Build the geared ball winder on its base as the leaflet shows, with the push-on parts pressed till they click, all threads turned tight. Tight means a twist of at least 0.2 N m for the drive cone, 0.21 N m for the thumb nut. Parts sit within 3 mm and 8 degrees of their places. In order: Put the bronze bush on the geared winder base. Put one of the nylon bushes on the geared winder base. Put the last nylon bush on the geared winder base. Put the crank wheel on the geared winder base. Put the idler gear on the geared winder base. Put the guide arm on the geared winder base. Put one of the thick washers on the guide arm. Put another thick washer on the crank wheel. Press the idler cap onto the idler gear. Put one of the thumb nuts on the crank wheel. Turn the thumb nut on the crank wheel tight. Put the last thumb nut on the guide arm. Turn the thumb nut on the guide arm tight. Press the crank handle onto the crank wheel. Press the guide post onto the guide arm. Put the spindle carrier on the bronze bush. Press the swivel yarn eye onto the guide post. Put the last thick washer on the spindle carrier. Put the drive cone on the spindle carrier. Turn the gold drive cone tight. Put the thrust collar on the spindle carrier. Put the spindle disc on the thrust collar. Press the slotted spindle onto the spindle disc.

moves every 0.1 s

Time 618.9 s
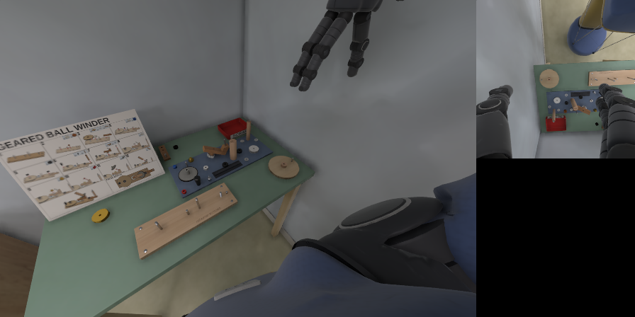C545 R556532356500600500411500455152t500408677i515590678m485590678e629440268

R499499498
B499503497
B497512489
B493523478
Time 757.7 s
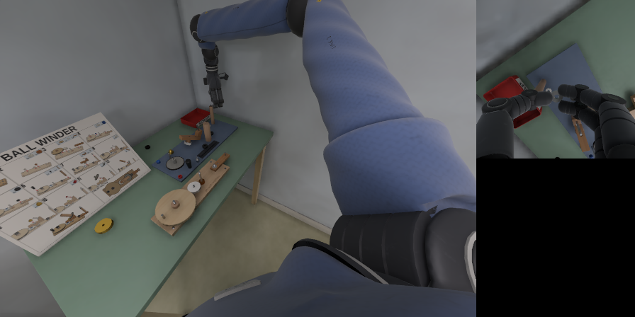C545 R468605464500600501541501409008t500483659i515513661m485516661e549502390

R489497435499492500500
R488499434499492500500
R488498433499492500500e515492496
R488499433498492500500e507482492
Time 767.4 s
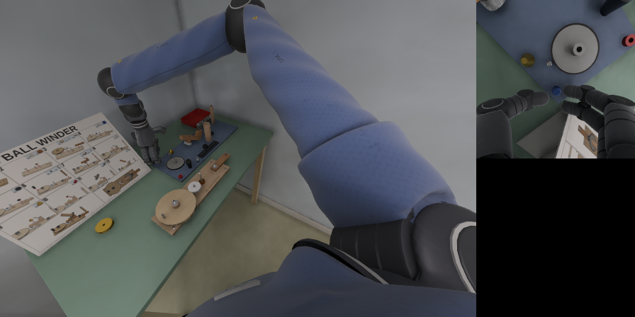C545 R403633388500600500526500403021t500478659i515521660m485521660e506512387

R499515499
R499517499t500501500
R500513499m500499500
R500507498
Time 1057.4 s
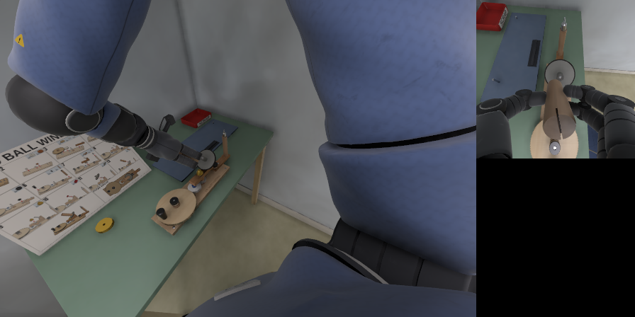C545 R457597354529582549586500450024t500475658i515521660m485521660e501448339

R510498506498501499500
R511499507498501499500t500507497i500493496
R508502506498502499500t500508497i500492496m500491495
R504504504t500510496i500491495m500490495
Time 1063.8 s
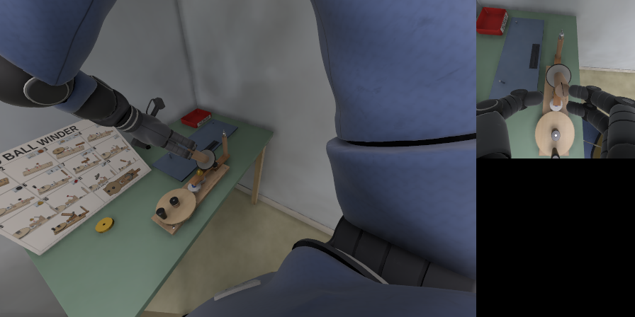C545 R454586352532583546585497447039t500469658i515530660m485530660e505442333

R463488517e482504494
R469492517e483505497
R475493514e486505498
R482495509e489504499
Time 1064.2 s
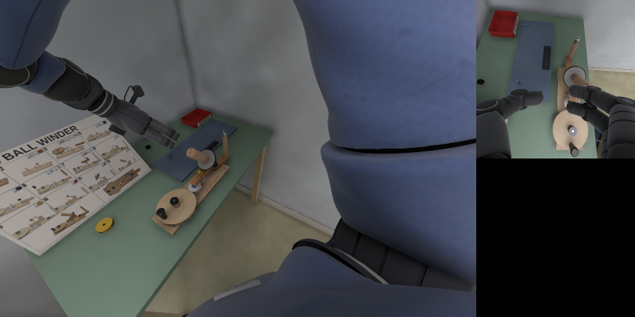C545 R440581359533583545585495447039t500469658i515530660m485529660e498444330

R488497505
R494497502
hold
hold
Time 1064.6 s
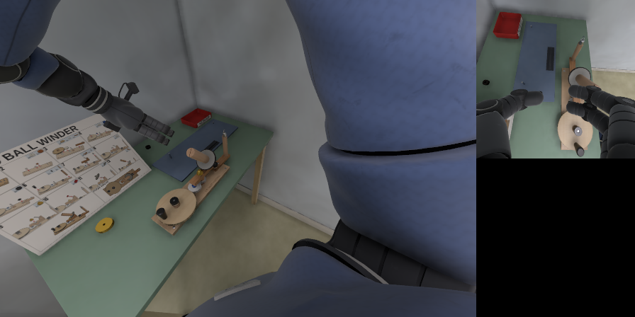C545 R436580361532583545585496447039t500469658i515530660m485529660e496444330

hold
hold
hold
hold
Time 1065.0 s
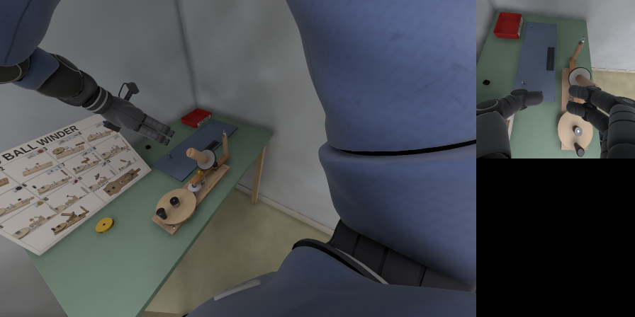C545 R436580361532583545585496447039t500469658i515530660m485529660e496444330

hold
hold
hold
hold
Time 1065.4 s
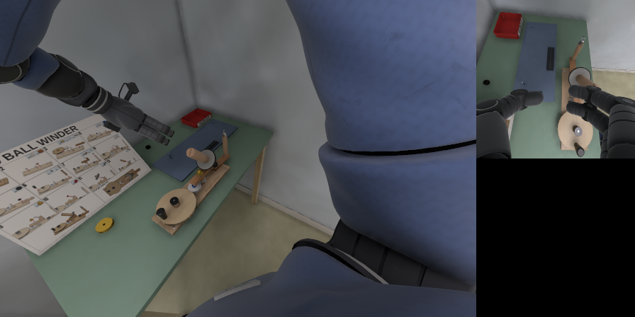C545 R436580361532583545585496447039t500469658i515530660m485529660e496444330

hold
hold
hold
hold
hold
hold
hold
hold
hold
hold
hold
hold
R499499498
done
